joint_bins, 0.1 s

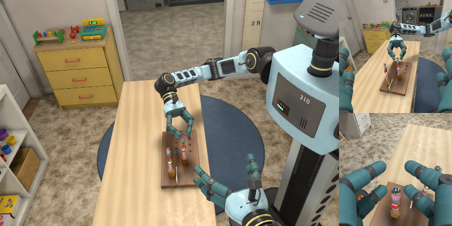R joints 12 56 -6 110 116 -75 28, 436 -182 208, 10 90 -43, 99 -10 1, 22, tips 19 -19 131, 19 19 131, -19 19 131, -19 -19 131. L joints 51 36 -12 85 -52 93 -145, 482 155 408, -14 -99 -10, -99 15 -8, 112, tips 19 66 131, 19 -66 131, -19 -66 131, -19 66 131. Torso joints 705. Base. Camera 720 483 943, -26 -71 -66, -91 41 -9

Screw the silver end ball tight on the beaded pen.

159 115 106 111 119 96 114 51 128 128 128 128 128 128 128 128 128 128 128 128 128 128 128 129 128 128 128 255 128 128 128 128 128 128 128 128 128 128 128 128 128 128 128 128
